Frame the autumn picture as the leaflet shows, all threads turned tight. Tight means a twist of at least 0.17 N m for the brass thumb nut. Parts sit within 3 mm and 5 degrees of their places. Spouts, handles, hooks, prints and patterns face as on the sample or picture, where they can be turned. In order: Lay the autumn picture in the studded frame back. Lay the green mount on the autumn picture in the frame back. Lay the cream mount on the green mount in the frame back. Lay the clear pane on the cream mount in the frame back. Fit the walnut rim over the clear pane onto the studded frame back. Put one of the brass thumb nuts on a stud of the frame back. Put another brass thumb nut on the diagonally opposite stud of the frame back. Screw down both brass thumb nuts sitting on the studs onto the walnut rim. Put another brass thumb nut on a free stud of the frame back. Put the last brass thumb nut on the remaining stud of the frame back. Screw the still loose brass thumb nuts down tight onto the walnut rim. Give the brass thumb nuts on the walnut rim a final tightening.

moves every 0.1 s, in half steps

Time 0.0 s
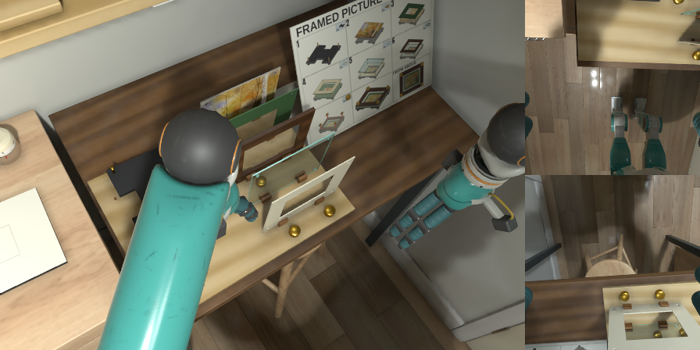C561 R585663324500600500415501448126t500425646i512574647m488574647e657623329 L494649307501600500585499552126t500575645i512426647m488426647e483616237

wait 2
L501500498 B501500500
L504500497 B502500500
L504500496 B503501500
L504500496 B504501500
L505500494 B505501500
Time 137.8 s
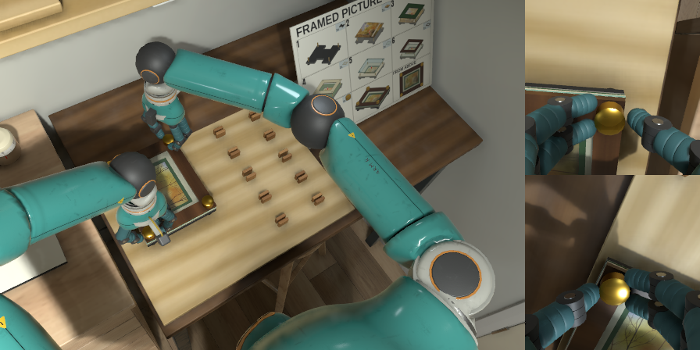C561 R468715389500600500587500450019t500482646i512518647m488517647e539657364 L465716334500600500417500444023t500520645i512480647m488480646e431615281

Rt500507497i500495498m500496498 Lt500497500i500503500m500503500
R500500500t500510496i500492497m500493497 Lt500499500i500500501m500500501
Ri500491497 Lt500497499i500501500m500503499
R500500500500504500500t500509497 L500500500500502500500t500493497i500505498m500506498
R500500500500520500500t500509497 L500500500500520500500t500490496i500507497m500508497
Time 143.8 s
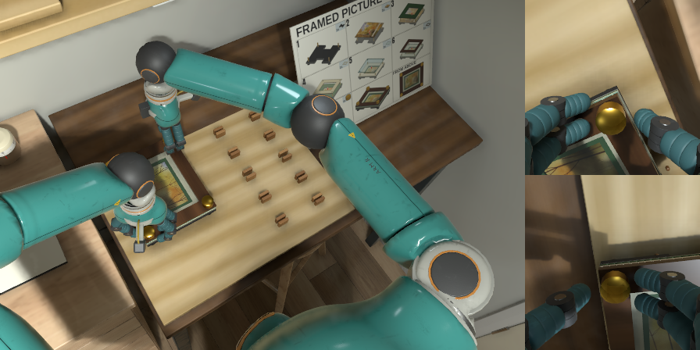C561 R468715389500600500558500418035t500474646i512526646m488525647e539658364 L465715334500600500401500483035t500526645i512475647m488474646e428618281

R499502499500402500500t500510500i500489500 L501500499500402500500t500490500i500511500m500511500
R500504497500428500500t500505500i500490500m500494500e501496501 L501502499501428499500t500497499i500503499m500502500
R499500499500462500500t500505500i500495500m500494500 L500500500500464500500t500498500i500503500m500501500
R500498500500492500500t500504500i500501500m500494500 L500500500500492500500t500499500i500501500m500501500
Rt500502499i500498499m500499499 L500502500500502500500t500494499i500505499m500505499
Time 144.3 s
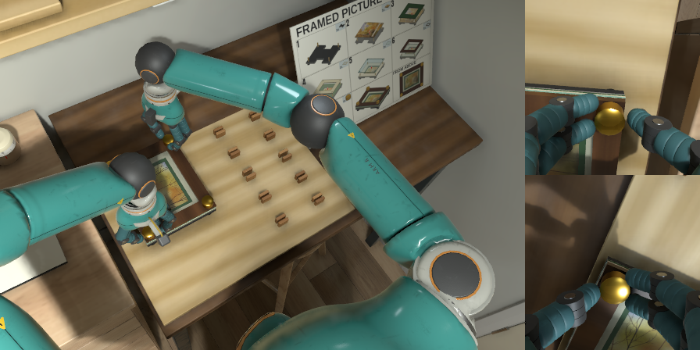C561 R468715389500600500586500450019t500482646i512519647m488517647e539657364 L465716333500600500417500444023t500520645i512481647m488479646e430615281

Rt500505498i500495498m500498498 Lt500491497i500508498m500508498
Rt500504498 L500500500t500499500i500501500m500499500
Ri500495499 Lt500499500i500501500m500502500
R500500500500504500500t500506498i500494498m500497499 L500498500500504500500t500496499i500502499m500504499
R500500500500520500500t500507498i500493499 L500500500500520500500t500496499
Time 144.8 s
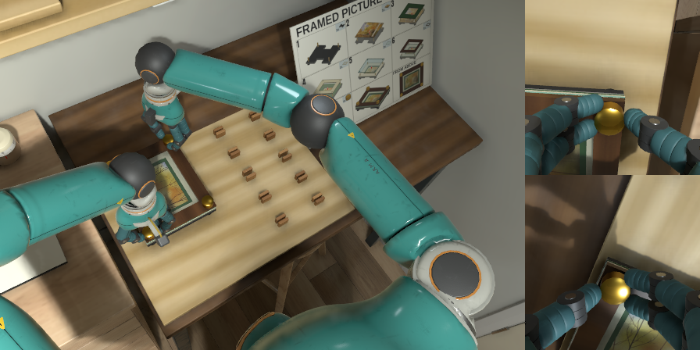C561 R468715389500600500585500447017t500482645i512517646m488517645e539657364 L465716333500600500415500447017t500517645i512485646m488481646e430615281

R500500500500542500500m500496500 L500500500500542500500
R499500501500574500500 L499500501500574500500i500502500
R500500503500604500500i500494498m500496499 L499500501497604500500t500495499i500502500m500504499
R500500503500616500500 L499500501497616500500t500494498i500503500m500505499e487518499
R501500501500618500500 L500500503500618500500t500493497i500503499
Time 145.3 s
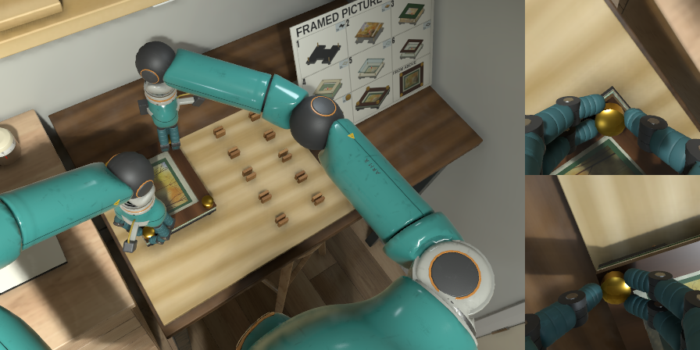C561 R468715389500600500518500402017t500483645i512517647m488517646e539658364 L465716334500600500404500527016t500517645i512486646m488482646e427620281

R501500501500620500500i500492498e501496501 L500500503500620500500t500492497i500504499m500506498
R501500501500620500500t500507497i500492497m500495498 L500500503497620500500t500491497m500507498
R501500501500620500500t500506498i500493498m500497499 L503500503497620500500t500491497
R501500501499620501500t500507497i500492497m500496498 L503500503499620501500t500490496i500504498m500508497e492518500
R501500501499620501500t500508497m500495499 L504500501500620500500
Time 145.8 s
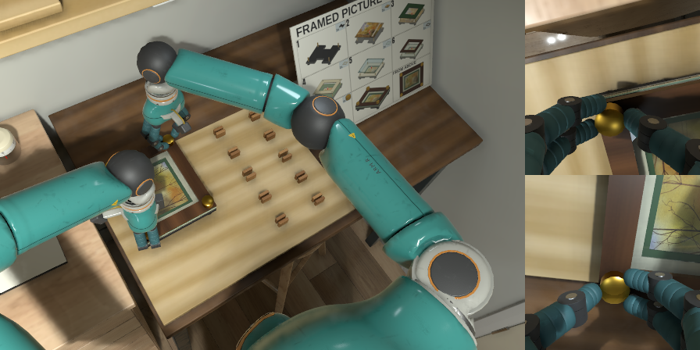C561 R469715389500600500419500441016t500483645i512517647m488516645e539658364 L464716335500600500482500598015t500517645i512487645m488482646e423625280

R501500501500618500500t500510497i500491497e500498500 L504500501497618500500e494514500
R501500501500620500500m500495499 L504500499497620500500
R503500500500620500500 L504500499497620500500
R503500500499620499500t500510496 L503500497497620500500e494512500
R503500500499620499500 L503500497497620500500
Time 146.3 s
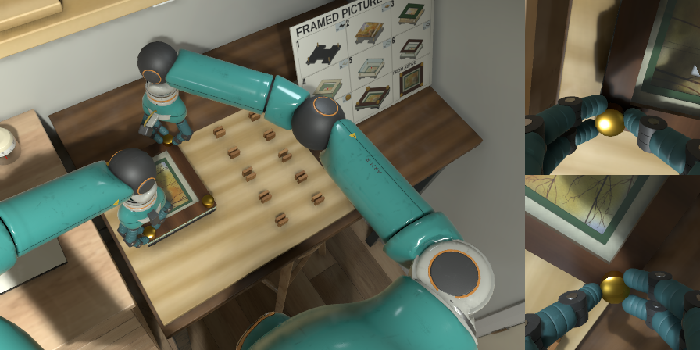C561 R469715389500600500411500546016t500483645i512517647m488515646e540659364 L465716335500600500580500560015t500517645i512488645m488482646e422630280

R501500499500620500500 L503500494497618500500
R500500500500620500500e501500501 L503502494497620500500e494512497
R500500500500620500500 L501500493499620501500
R500500500500620500500 L500500492499620501500i500503500
R500500500499618499500 L499500493497618500500e496510499
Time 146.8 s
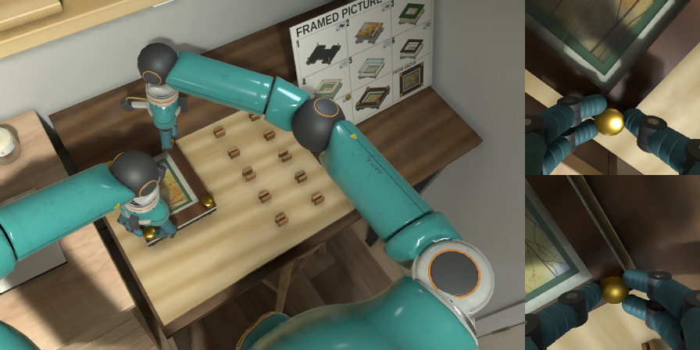C561 R469715388500600500501500600016t500483645i512517647m488515646e540660364 L466716335500600501589500455015t500516644i512487645m488482646e420633280

R500500500499620499500 L499500493497620500500
R499500501500622500500e499500499 L497500494499620501500
R499500501501620499500 L497502494499620501500
R500500503499620499500 L496500496497620503500
R499500501500614500500 L497500497497614500500e497510500
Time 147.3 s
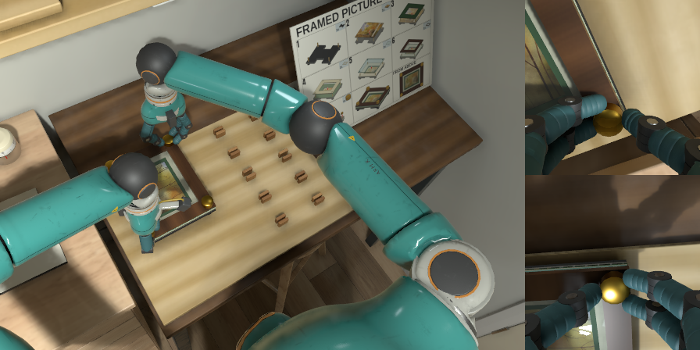C561 R468715388500600499590500543016t500483645i512516647m488515646e539661363 L466716334500600500499500400014t500516644i512487646m488481646e419636279

R499500501500590500500 L497500497497588500500t500492497m500510497
R500500503500560500500t500507497i500493498m500497499e500496500 L499500499500560500500t500494498i500503499m500508498
R501500501500528500500t500502499i500498499m500499499 L500498500500528500500t500498499i500501499m500503499
R501498501500504500500t500499500i500501500m500501500 L500498500500504500500t500501500i500499500m500499500
R500500500500484500500t500498500i500502500m500502500 L500500500500484500500t500502500i500497500m500498500
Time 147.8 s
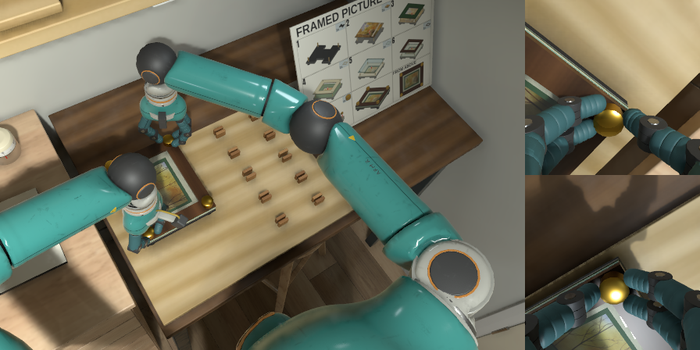C561 R468715389500600500600500509018t500481645i512517647m488516646e539661364 L466716333500600500465500406017t500517644i512487646m488480647e418637279

R500498500500464500500t500497500i500504500m500503500 L500498500500464500500t500503500i500496500m500497500
R501498499500428500500t500496500i500505500m500504500 L500498503501430501500t500504500i500495500m500496500
R501498499500398500500t500493500i500507500m500507500 L500498503501398501500t500507500i500489500m500493499e506486503
R501500499500384500500m500507501 L501498501501384499500t500507501m500496500
R501500499500382500500 L501498501501382499500i500493501m500499500
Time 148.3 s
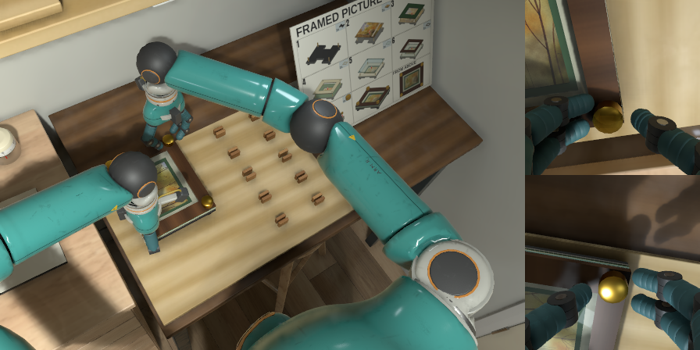C561 R469715389500600500562500579033t500474646i512525647m488524646e539661364 L466715334500600500544500410033t500524645i512476646m488474646e419635279

R503498500501382501500t500499500e507494504 L500500503503382500500e506486503
R503498500501382501500 L500500503501382501500
R501498501500382500500 L501498501500382500500t500501500
R501502501500380500500 L499500501501382499500e507490504
R500500503500382500500e503492500 L497500503503382500500
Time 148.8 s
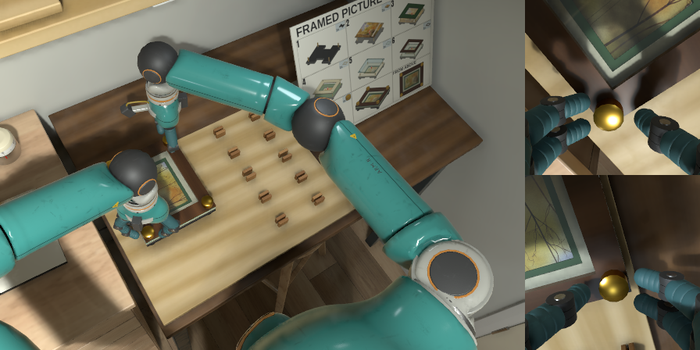C561 R469715389500600500457500590035t500473646i512525647m488525647e540660364 L466715335500600500600500499035t500526645i512474647m488475646e420632280

R503500503500382500500 L499498501503380500500
R500496503501382501500 L499496501503382500500
R499504501500380500500 L499504499500382500500
R497498503500382500500e497492497 L497500500500382500500e507484501
R499498501501380501500 L497500500503380500500
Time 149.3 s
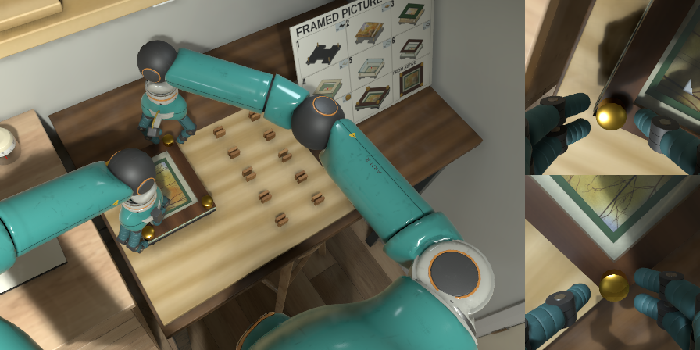C561 R469714389500600500400500503035t500473646i512525647m488525647e539659364 L465715335500600500546500589035t500527645i512474647m488475646e422629280

R499500501501382501500 L497498500503382500500
R499502501500380500500 L499500499501382499500e507482499
R497500500500380500500 L499500499500380500500
R499500501500380500500e497492497 L500500497500380500500
R499498501501382501500 L500498497503382500500
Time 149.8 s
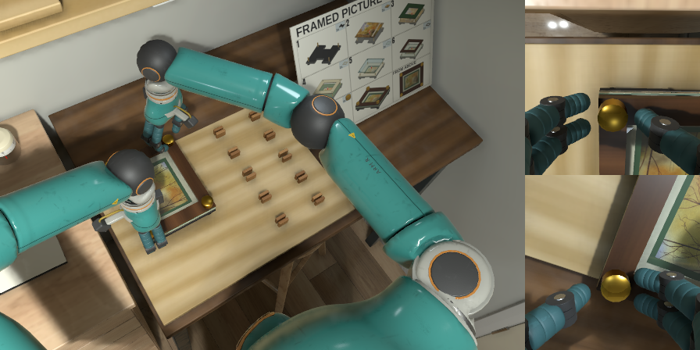C561 R469714390500600500453500412035t500473646i512525647m488525647e539658364 L465715334500600500441500581035t500527645i512474647m488475646e424624280

R499500499501382501500 L500500497503382500500
R497504497501382499500 L500502497500382500500e516478504
R497502497500382500500 L501502499500382500500
R499500499500382500500 L500500500503382500500
R500502497501384501500t500504500i500495500m500495500e501496504 L501502499503384500500t500496500i500505500m500504500
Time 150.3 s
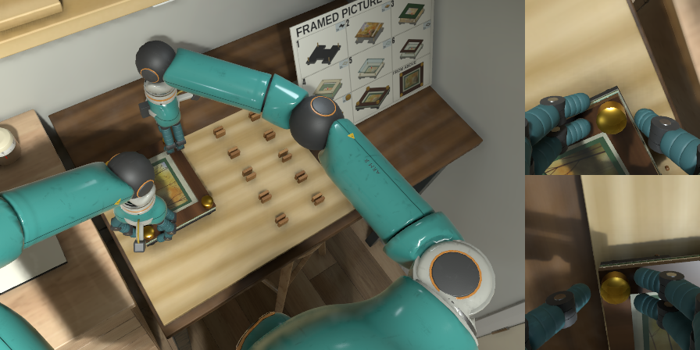C561 R468715389500600500558500418034t500473646i512525647m488525647e538658363 L465715334500600500401500484035t500526645i512474647m488475646e428618281

R499500499501402501500t500510500i500494500 L501500499501404499500t500492500i500508500m500507500
R500500500500428500500t500505500m500495500 L501500499500428500500t500496499i500503499m500503499
R500500500500464500500t500505500i500494500m500495500 L500500500500462500500t500498500i500503500m500502500
Rt500504500i500494500m500495500 L500500500500492500500t500496500i500505500m500504500
R500500500500502500500t500503499i500498499m500498499 L500500500i500504500
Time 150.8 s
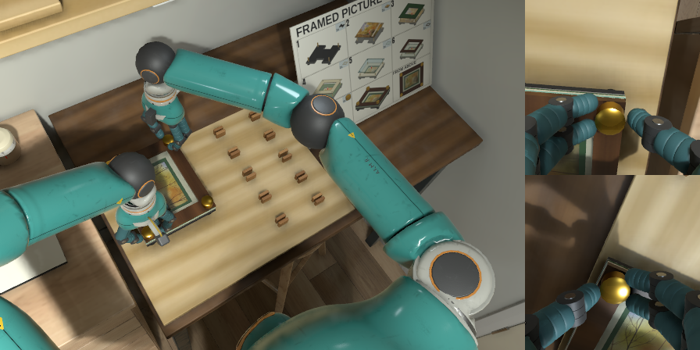C561 R468715389500600500587500450019t500482646i512518647m488518647e539657364 L465716333500600500417500444022t500520645i512481647m488481646e430616281

Rt500506498i500496498m500497498 Lt500496500i500505500m500504500
Rt500508497i500495498m500495498 Lt500499500i500501500m500501500
Ri500494498 Lt500496499i500503499m500504499
R500500500500504500500 L500500500500504500500t500492497i500505498m500506498
R500500500500520500500i500494498 L500500500500520500500t500491496i500506497m500507497
R500500500500540500500 L500500500500540500500t500490496i500506498m500509497e497504500
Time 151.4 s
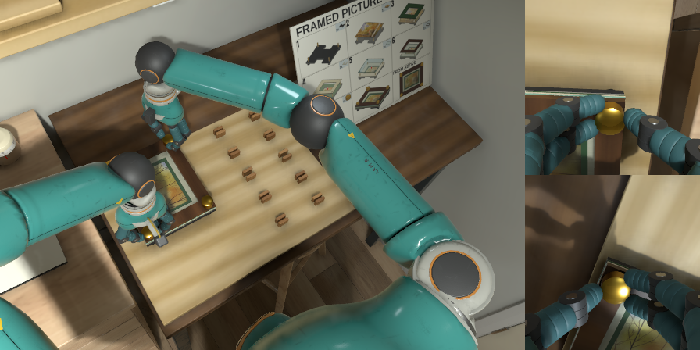C561 R468715389500600500583500444016t500483645i512517646m488517646e539657364 L465716333500600500413500450016t500517645i512486645m488482646e429616281

R501500501500570500500 L499500501500570500500
R501500501500594500500 L499500501500594500500t500493497i500503499m500507498
R501500501500606500500 L499500501497606500500
R501500501499608499500e500496500 L499500501497608500500
R501500501499610499500t500508497m500495499 L500500503499608501500t500493498i500502500e490516499
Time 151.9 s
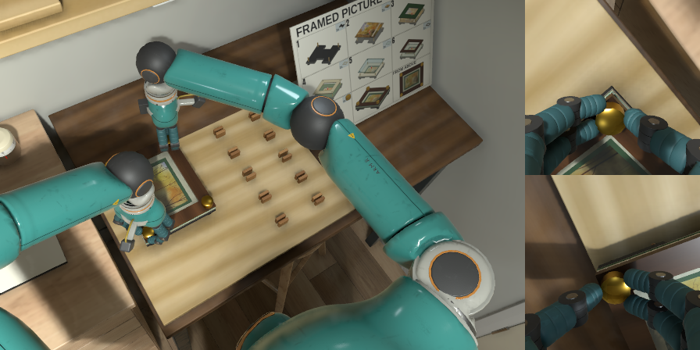C561 R468715389500600500514500401016t500483645i512517646m488516646e539658364 L464716334500600499405500531016t500517645i512487645m488483646e426621280

R501498501500608500500i500494498 L501500501500608500500t500492498i500503500
R503498500500608500500i500493498 L501500501499608499500t500491497i500504499m500507498
R503500500500610500500 L501500501497608500500t500489496m500507498e493516501
R501500499500610500500 L501500501499608501500i500504498m500508498
R501500499500608500500 L503500500500608500500
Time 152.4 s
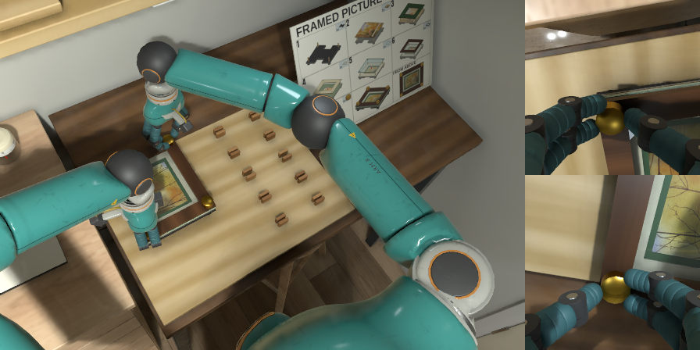C561 R469715389500600500423500436016t500483645i512517646m488516646e539658364 L464716335500600500475500597015t500517645i512487646m488483646e423625280

R501500499500608500500t500509497m500495498e501504501 L503500500499610499500e494514500
R501498499500608500500 L503500500497608500500
R501498499500608500500 L504500499499608501500
R501500499500608500500e501498501 L504500499499608501500
R500500500500608500500 L503500497497608500500
